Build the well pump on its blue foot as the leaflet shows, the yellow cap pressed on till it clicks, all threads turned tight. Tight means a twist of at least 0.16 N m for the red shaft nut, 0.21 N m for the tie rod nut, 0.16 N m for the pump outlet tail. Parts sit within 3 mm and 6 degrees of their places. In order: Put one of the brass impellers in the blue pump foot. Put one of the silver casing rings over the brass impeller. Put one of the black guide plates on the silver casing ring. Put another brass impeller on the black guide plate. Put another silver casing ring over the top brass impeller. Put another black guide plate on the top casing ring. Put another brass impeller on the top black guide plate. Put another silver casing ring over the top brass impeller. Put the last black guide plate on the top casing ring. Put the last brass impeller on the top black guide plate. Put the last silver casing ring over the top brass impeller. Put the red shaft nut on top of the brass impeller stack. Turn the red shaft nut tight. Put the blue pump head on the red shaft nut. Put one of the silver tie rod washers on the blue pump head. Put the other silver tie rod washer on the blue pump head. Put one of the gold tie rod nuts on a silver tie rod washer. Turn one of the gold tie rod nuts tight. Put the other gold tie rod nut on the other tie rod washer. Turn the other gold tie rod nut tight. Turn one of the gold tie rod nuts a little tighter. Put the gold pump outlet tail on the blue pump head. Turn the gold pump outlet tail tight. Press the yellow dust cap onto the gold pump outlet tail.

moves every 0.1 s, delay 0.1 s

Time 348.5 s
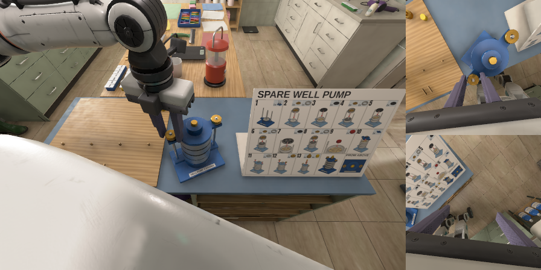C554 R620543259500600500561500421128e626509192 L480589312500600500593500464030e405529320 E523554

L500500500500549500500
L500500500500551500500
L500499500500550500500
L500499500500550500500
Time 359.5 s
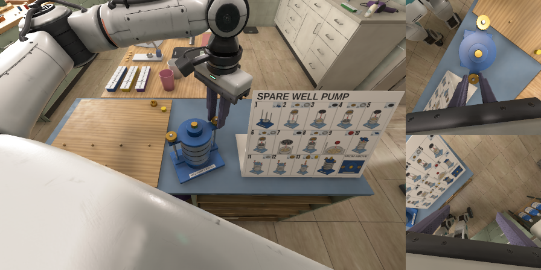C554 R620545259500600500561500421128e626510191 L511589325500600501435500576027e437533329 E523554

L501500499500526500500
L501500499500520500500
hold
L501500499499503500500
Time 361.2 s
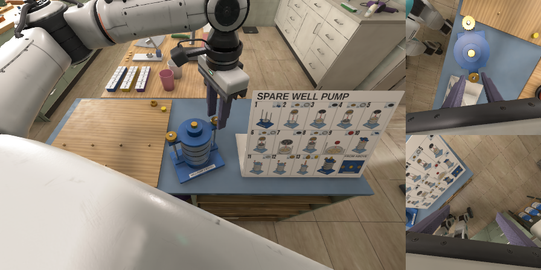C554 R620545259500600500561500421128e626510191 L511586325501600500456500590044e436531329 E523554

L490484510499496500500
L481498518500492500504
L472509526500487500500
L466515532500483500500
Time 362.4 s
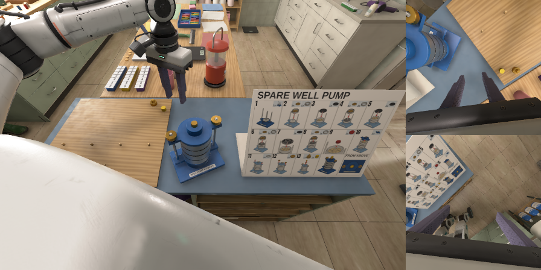C554 R620544259500600500561500421128e626510192 L476597360501600499412501548048e411536323 E523554

L466526533501481501500
L465525534501482501500e497504498
L466524534501482500500
L466523533501482500500
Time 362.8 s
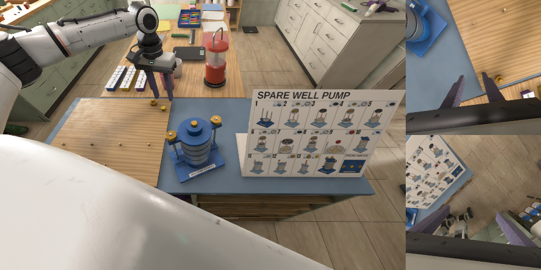C554 R620544259500600500561500421128e626510192 L461608375500600499402501521048e408540321 E523554

L468522531500483500500
L472518528501485500500
L481513520501490501500
L489508513501494501500
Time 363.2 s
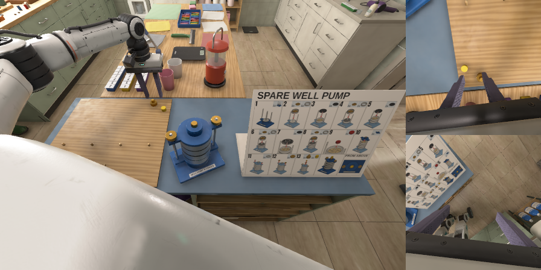C554 R620544259500600500561500421128e626510192 L447618388501600499400501495048e412543323 E523554

L495503507501497500500
hold
hold
hold
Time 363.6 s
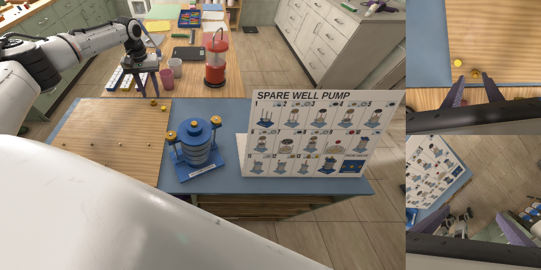C554 R620544259500600500561500421128e626510192 L444620392501600500401501489048e414544323 E523554

L499504502
L498510504
L498518503
L498523502500499500500
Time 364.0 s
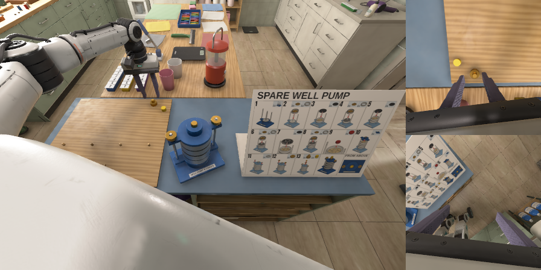C554 R620544259500600500561500421128e626510192 L443622393501600500401501490048e415545324 E523554

L499522501
L500519501
L500514500
L500509500
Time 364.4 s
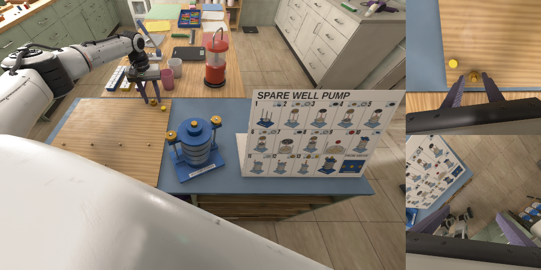C554 R620544259500600500561500421128e626510192 L443631393501600500401501489048e418549324 E523554

L500504500
hold
L500500500
L500500500500500500474
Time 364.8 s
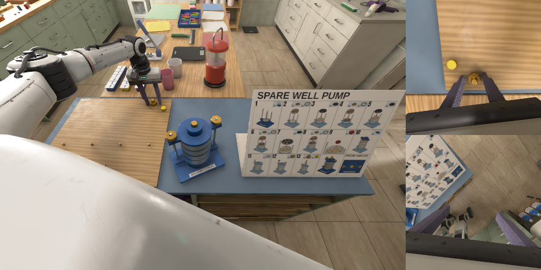C554 R620544259500600500561500421128e626510192 L443634393501600500401501489048e419550324 E523554

hold
hold
hold
hold
hold
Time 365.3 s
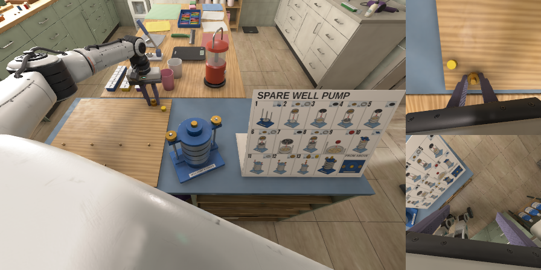C554 R620544259500600500561500421128e626510192 L443634393501600500401501489031e419550324 E523554

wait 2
L500494500
L500486500500500501500
L500474500e494486500
L502466497e490483499
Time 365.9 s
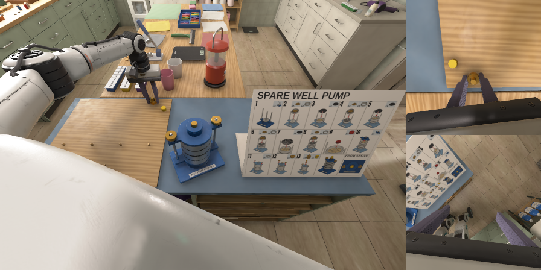C554 R620544259500600500561500421128e626510192 L443630393500600500401500489031e418549324 E523554

L506466491500497500500e485484496
L512472484500493500500
L519476475500488500500
L525478468499484499500
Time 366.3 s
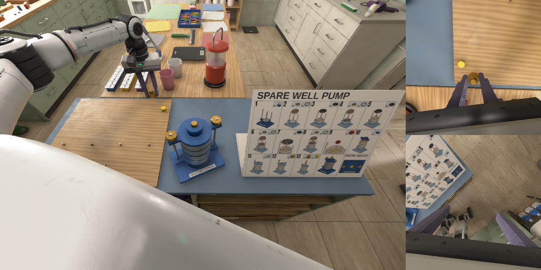C554 R620544259500600500561500421128e626510192 L447616388499600501402500481031e412543323 E523554

L527478465499483499500
L527477465499482500500
L526475466499482500500
L526473467499482499500e497490499
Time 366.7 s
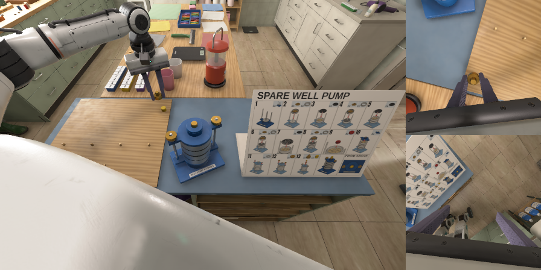C554 R620544259500600500561500421128e626510192 L458606373499600501410500456031e405540320 E523554

L526472467499482499500e499489500
L526472467499481500500e504490503
L526472468499481500500
L526472468499482500500
